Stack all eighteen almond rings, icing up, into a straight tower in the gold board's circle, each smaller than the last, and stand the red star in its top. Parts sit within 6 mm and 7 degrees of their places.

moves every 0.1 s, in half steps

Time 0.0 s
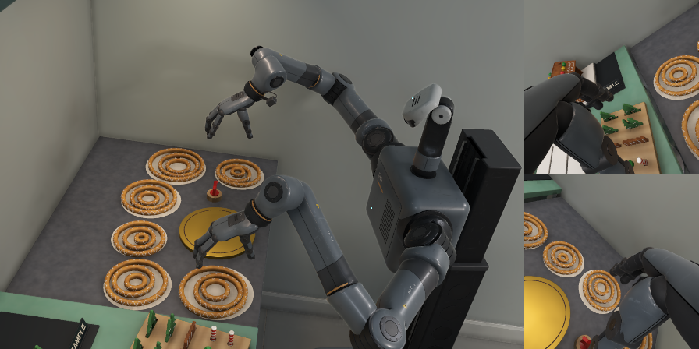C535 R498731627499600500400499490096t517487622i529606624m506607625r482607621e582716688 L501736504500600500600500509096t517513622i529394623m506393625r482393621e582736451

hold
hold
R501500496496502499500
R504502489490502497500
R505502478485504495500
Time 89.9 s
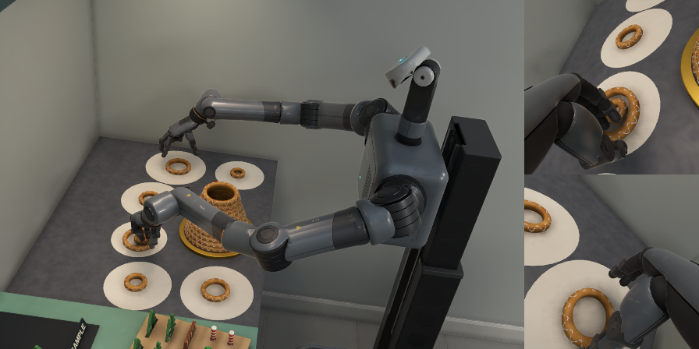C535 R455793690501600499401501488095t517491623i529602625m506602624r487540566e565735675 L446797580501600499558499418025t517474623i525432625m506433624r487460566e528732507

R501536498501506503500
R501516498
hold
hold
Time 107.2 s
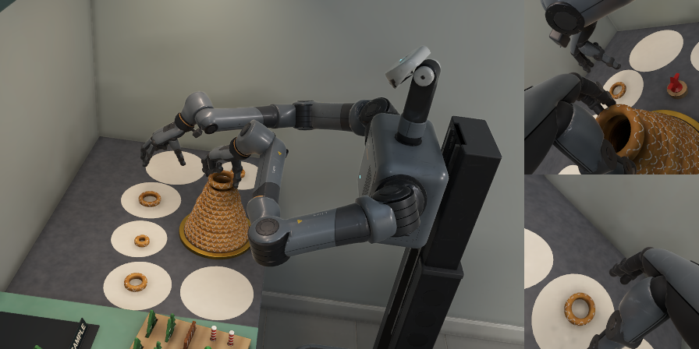C535 R448769640500600500400501491096t517488622i529605624m506606624r487540566e557733670 L496755606499600500582501443075t517498623i528407625m506406624r486457556e526723501

L500514500t500486501
L500512500
hold
hold
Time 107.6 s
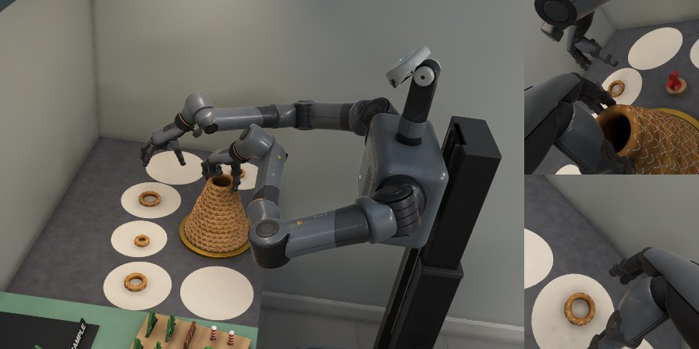C535 R448769640500600500400501491096t517488622i529605624m506606624r487540566e557733670 L496758606499600500582501443075t517498624i528407625m506406624r486457556e526724501

hold
Rt500504501i500495501m500495500 Lt500493500i500503500m500503500
Lt501500500i500501500m500501500
Ri499495500m500495500 Lt500501500i500499500m500499500
Rt500503501i500499500m500499500 Lt500501500i500498500m500498500
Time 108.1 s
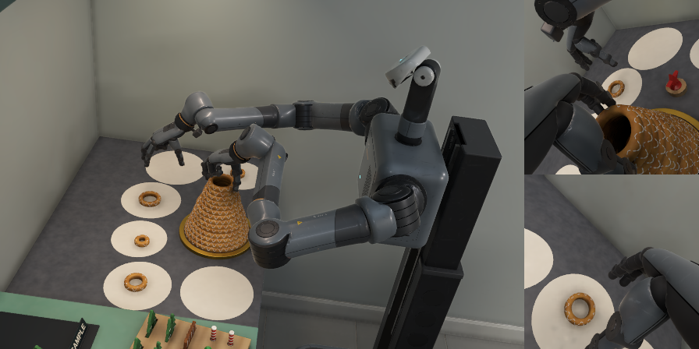C535 R448769640500600500400501491092t517492623i528599625m506601624r487540566e557733670 L496758606499600500582501443078t517500623i528406625m506406624r486457556e526724501

Rt500508501i500498500m500498500r500500499 Lt500501500i500498500m500497500
Rt500503500i500499500m500497500r500500501 Lt500502500i500497500m500497500
Rt500503500i500498500m500498500r500499500 Lt500507500i500497501m500494500r500502504
Rt499498499i500501500m500499500r500500501 Li500496500r500501505
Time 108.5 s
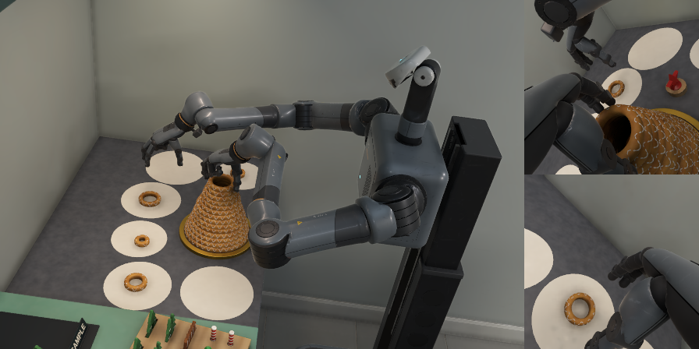C535 R448769640500600500400500491084t517497624i528597625m506599624r487540567e557733670 L496758606499600500582501443086t517504624i528402625m506401624r486457557e526724501

Ri500501500 Li500497500r500501505
Lr500501505
R498504499t500499500 L500494500r500501505
R494512500 L500482500r500501504
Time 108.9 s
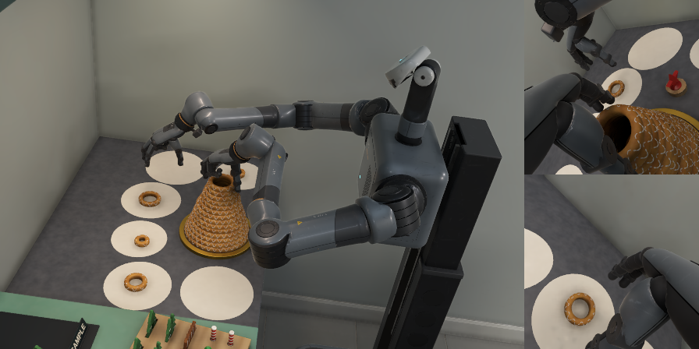C535 R448769640500600500400500491086t516496623i528598625m506599624r487540567e557733670 L496757606499600500582501443093t517508623i529399625m506398624r487459564e526724501

R488526498 L494468492
R480540498 L483458480
R474558496 L464462460
R468572496499500502500 L446478437
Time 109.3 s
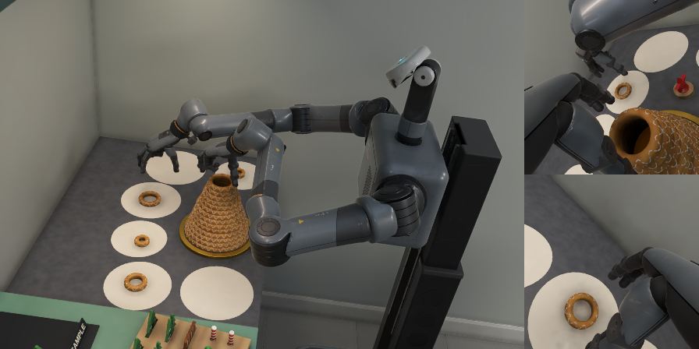C535 R444778640501600500400501491087t517495623i528598625m506599624r487540567e555735666 L493750602499600500582501443093t517508623i529399625m506398624r487460566e526721498

R468578496 L434498423e515492440
R471572497 L431514420e519496439
R482562498 L432530422e521504446
R492548500 L439542428e520508456
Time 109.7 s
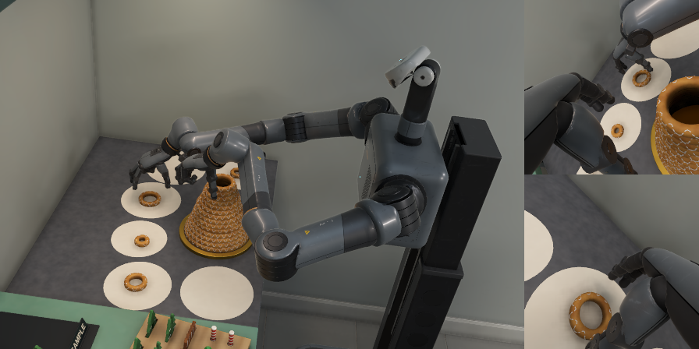C535 R438793639500600500400500491087t517495623i528598625m506599624r487540567e550738657 L478752586500600501582501443093t517508623i529399625m506398624r487460566e530720486

R497532501 L442552431
L445562435
L445568435
L446568437
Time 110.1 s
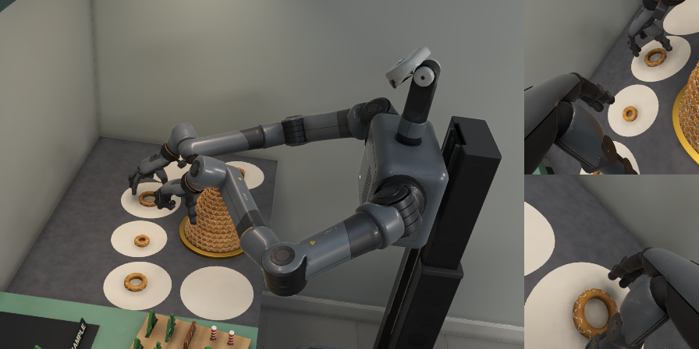C535 R437797639500600500400500491087t517495623i528598625m506599624r487540567e550739656 L465765572500600501582501443093t517508623i529399625m506398624r487460566e534724480

R500500500 L446568437
L448568438
L448568440
L448568440498500499500
